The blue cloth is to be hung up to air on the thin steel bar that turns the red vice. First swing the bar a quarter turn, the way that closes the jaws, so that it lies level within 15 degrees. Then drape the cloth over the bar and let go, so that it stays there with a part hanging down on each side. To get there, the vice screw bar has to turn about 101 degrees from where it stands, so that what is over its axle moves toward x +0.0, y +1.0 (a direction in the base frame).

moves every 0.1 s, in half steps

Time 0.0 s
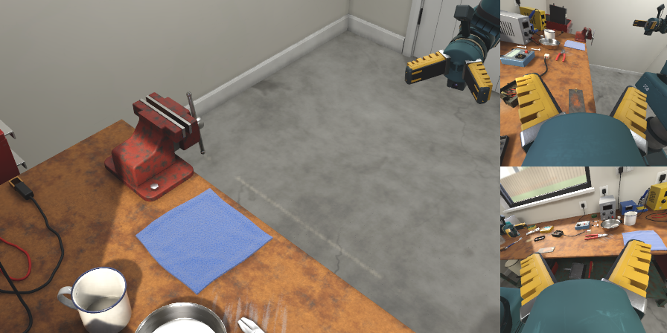C542 R582644458444511418418506556087e622563461 L613665303433511574574495567087e691594293

hold
R488504508499506498500
R470510519500514496500
R454518532500522493500
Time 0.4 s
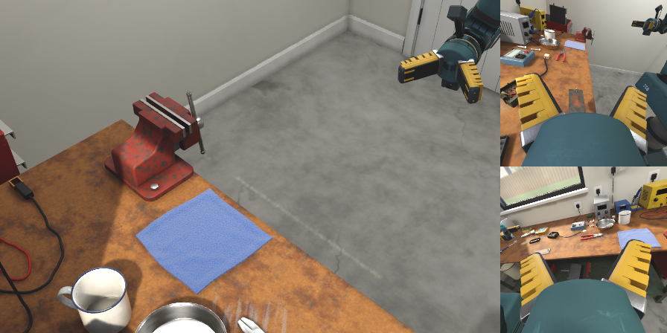C542 R579645459441511420421508560087e621564462 L613665303433511574574495567087e691594293

R442522539499528491500
R436524541498532489500
R431526544500534488500
R432526546500536488500
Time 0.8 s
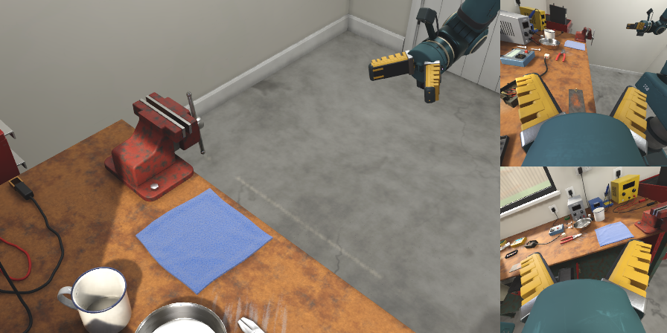C542 R563651470423517438440514578087e617567465 L613665303433511574574495567087e691594293

R429526548500536488500
R430526547500536488500
R430526547500536488500
R430526547500536488500
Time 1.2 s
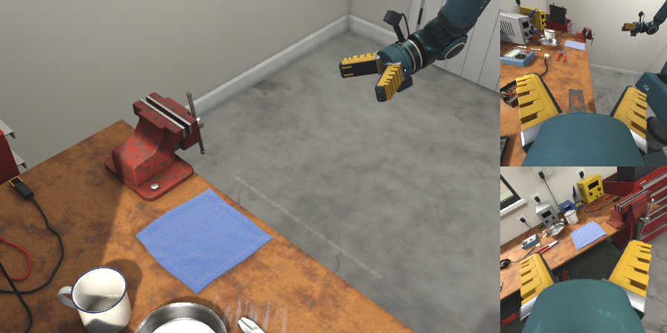C542 R547657480412524460463519591087e613570468 L613665303433511574574495567087e691594293

R430526547500536488500
R430526547500536488500
R432526546500536488500
R430526547497536488500
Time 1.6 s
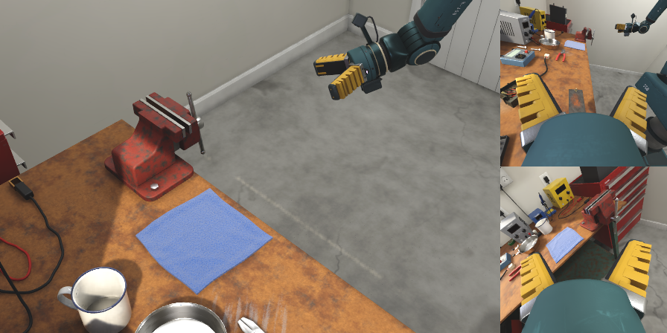C542 R534662489407530480487522597087e608573469 L613665303433511574574495567087e691594293

R430526547498536489500e478520510
R430526547500536488500
R433526548500536488500
R434524542500534488500
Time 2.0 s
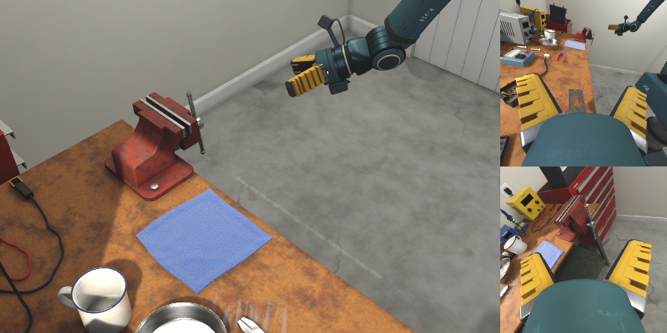C542 R519667500407538504514524596087e602578471 L613665303433511574574495567087e691594293

R439524539500530488500
R449520532499526491500
R461514528500522493500
R476508518501514494500
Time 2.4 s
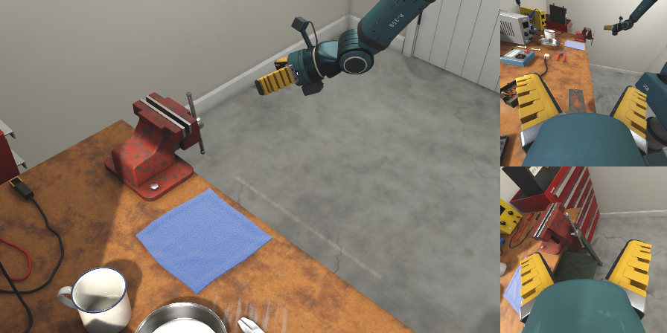C542 R507672508413544522534523591087e595584471 L613665303433511574574495567087e691594293

R490502506
R498500501500502500500
hold
R500500500
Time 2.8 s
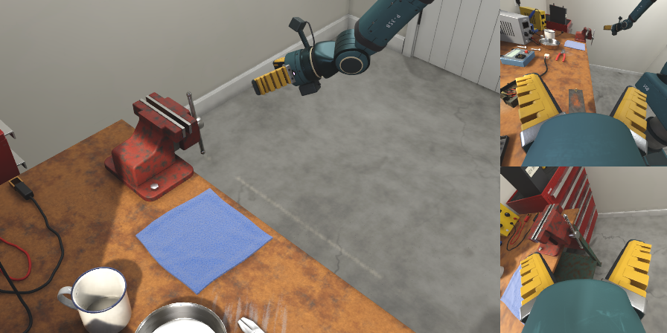C542 R506672508414545524537522590087e594584470 L613665303433511574574495567087e691594293

R487506509
R466518522503500501500
R446530535503502501500
R433538540
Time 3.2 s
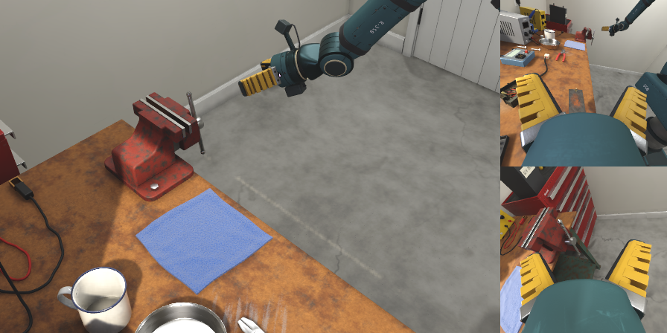C542 R497677514414544525537521590087e590590472 L613665303433511574574495567087e691594293

R426540545503502501500
R423540547
R422540545503502501500e463590528
R425540546504504502500e470596527
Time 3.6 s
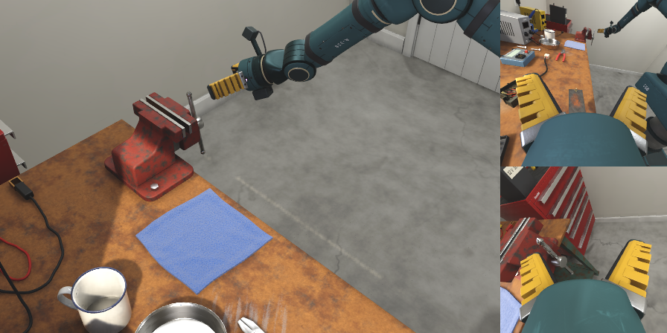C542 R482685523414544527538520590087e581609478 L613665303433511574574495567087e691594293

R433534540
R442528532
R449518521
R454514513
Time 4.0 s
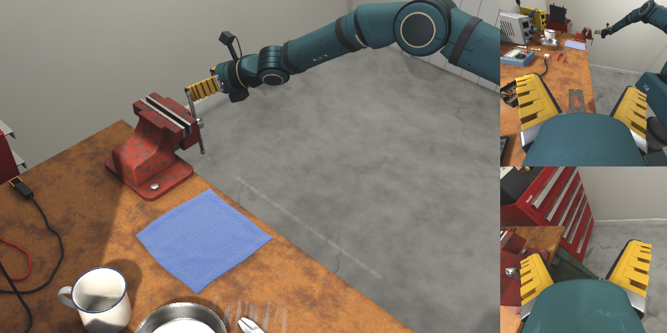C542 R468691530414543528539519590087e577628483 L613665303433511574574495567087e691594293

R460508509
R467504500
R473502487
R486502474500498500500
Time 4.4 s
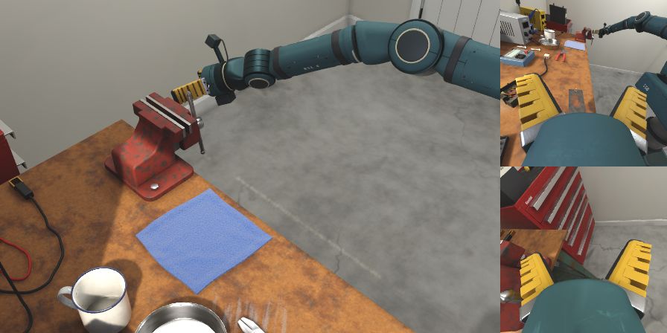C542 R461693528414543528539519590087e577641485 L613665303433511574574495567087e691594293

R500496478e477460465
R511490488e481450467
R514488489
R520492480497500499500
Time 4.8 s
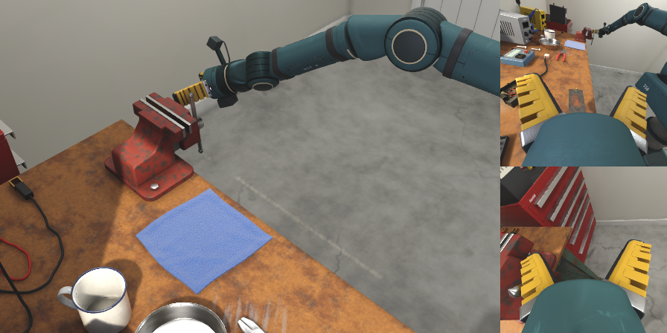C542 R463691525414543528539519590087e573633479 L613665304433511574574495567087e691594293

R527490471494498499500
R531494466493496497500
R531498463493494497500
R530504464493496497500
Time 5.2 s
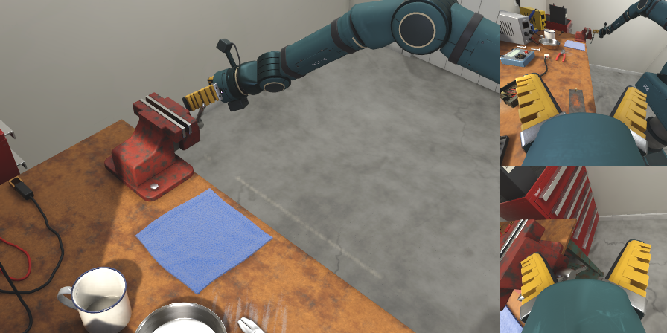C542 R469690519414545524537522590087e574622475 L613665303433511574574495567087e691594293

R531510466494496499500
R529516467496496498500
R527520468496496498500
R526522469494494499500
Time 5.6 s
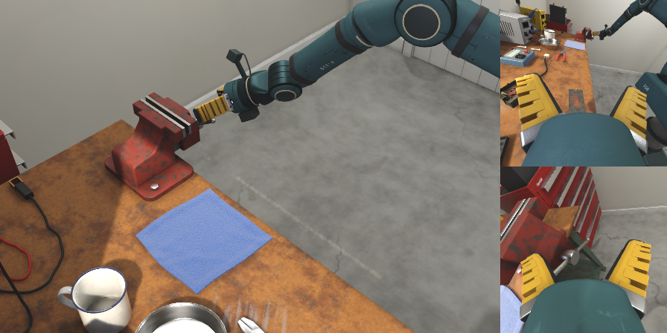C542 R475694512414547520535525590087e574616473 L612665304433511574574495567087e691594293

R524524470493494497500
R519530481495496496500
R511532488494496499500
R507524493
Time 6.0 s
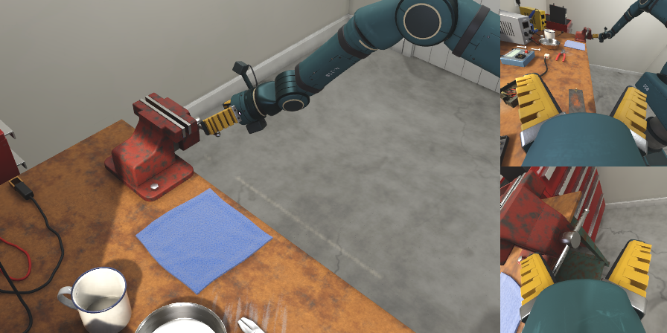C542 R478699508414549516533528590087e574616473 L613665303433511574574495567087e691594293

hold
hold
hold
hold
hold
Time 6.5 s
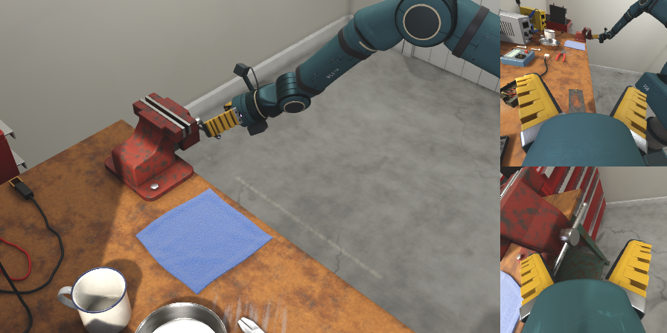C542 R479700508414549515533529590087e574617474 L613665303433511574574495567087e691594293

R512478492
R524454482
R534436476
R540432470501498497478
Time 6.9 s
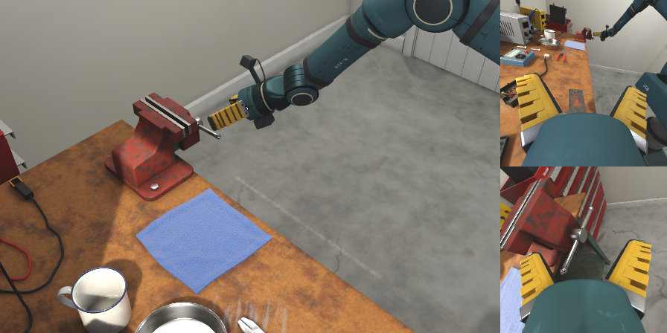C542 R483692505414549516533528590087e577606471 L613665303433511574574495567087e691594293

R532440458502490496500
R522456445507480496500
R509478440510472494500
R498494437511468491500
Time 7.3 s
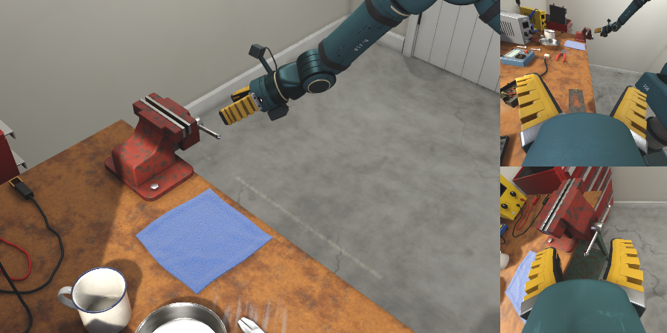C542 R489682495414551508524524594066e583595468 L613665303433511574574495567087e691594293

R493502441511468491500
R493502441509468492500
R494502439509466492500
R496502441511468491500
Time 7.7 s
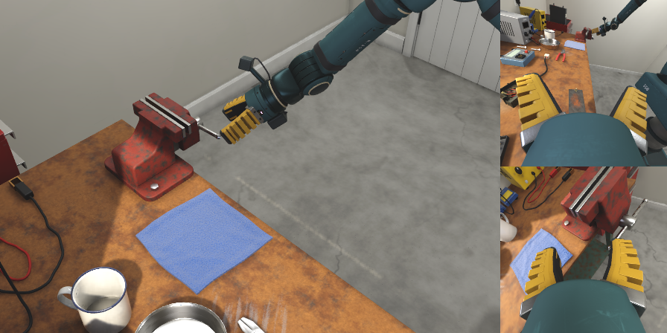C542 R487682480419557490498515599066e584594468 L613665303433511574574495567087e691594293

R494504439511468491500
R495502437509466492500
R496502438509466492500
R496502441511468491500
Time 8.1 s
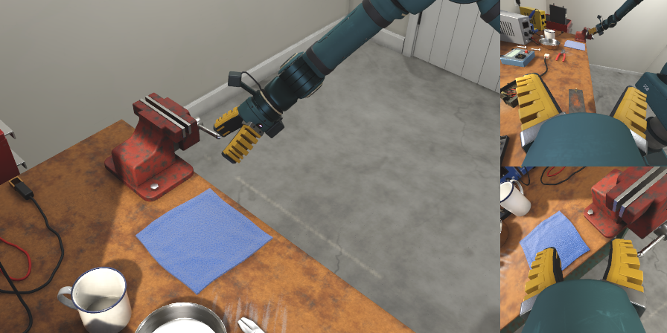C542 R486682468426563477477509597066e582594466 L613665303433511574574495567087e691594293

R494504439511468491500
R494504439510468494500
R494502439510466494500
R496500441511468491500
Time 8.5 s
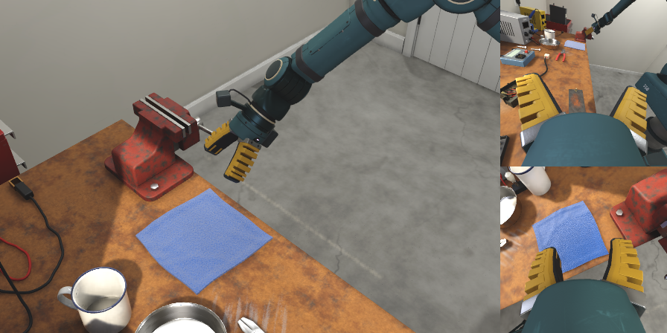C542 R485683455437569465455503589066e579595459 L613665303433511574574495567087e691594293

R496502446511470491500
R496502453508474495500
R496502460507478496500
R498502471504484495500
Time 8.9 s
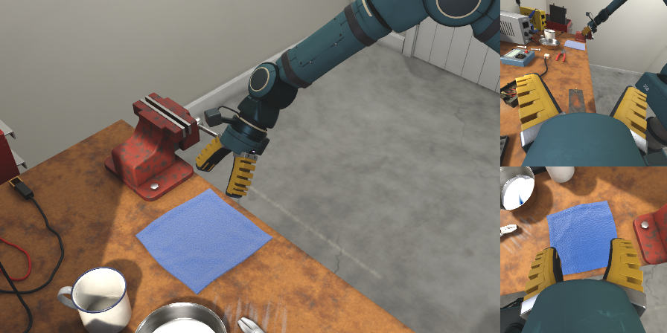C542 R484683443450576458435500576066e575596453 L613665303433511574574495567087e691594293

R499500484502492496500
hold
hold
R500500500
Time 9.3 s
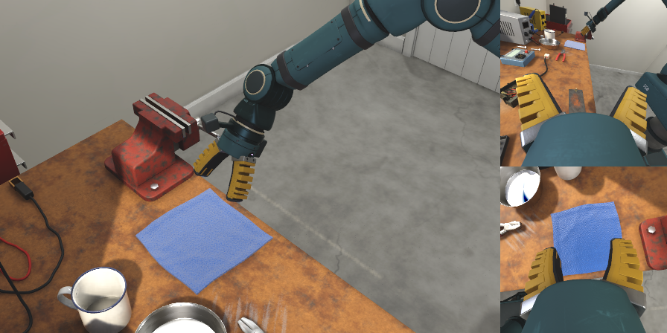C542 R484683441453577457433500574066e575597451 L613665303433511574574495567087e691594293

R499504498
R492524491500498500500
R483546485
R477566479498498501500
